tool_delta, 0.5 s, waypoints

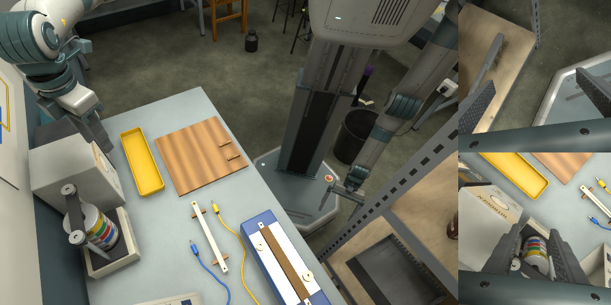R -310 479 370, 0 100 1, 86 0 -52, 46. L 486 1208 480, -23 88 -41, -88 -1 47, 128. Base. Camera 1667, -1 82 57, 100 2 0

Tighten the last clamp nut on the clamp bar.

R503501500499501500500 L500500500500500500500 B500500500
